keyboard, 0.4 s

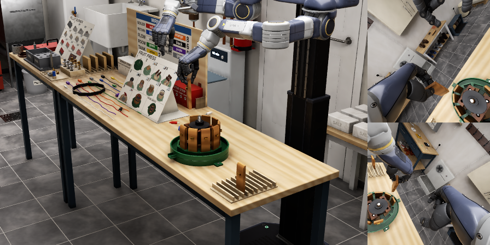R -75 546 2167, 0 100 0, -45 0 -89, 28, tips 15 17 125, 15 77 125, 6 44 74, -10 40 66, -21 39 60. L 14 633 2032, 0 100 -7, 98 1 19, 7, tips 15 -36 124, 23 -58 125, 7 -58 125, -10 -42 56, -22 -42 51. Base. Camera 979, 0 37 93, 100 1 0

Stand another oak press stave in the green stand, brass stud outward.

R> w1 x1 L> a32 f23 w68 k1 e12 x7
